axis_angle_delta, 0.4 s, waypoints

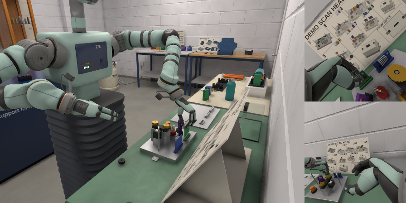R 389 -234 211, 14 81 -57, 98 -17 0, 35, tips 13 15 104, 20 63 105, 6 63 105. L 544 40 88, 0 -5 -100, -100 1 0, 8, tips 13 -29 104, 17 -49 105, 4 -50 105. Base. Camera 803 -643 469, -49 80 -36, 85 52 -2

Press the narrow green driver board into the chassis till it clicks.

right position: 0.0 0.0 0.0; gripper: 3.6; thumb: 0.0 0.0 0.0; index: 0.0 0.1 0.0; middle: 0.0 0.0 0.0
left position: 0.0 0.2 0.1; gripper: 0.0; thumb: 0.1 -0.9 -0.3; index: 0.0 0.7 -0.2; middle: -0.1 0.3 -0.2
base: 0.0 0.0 0.0
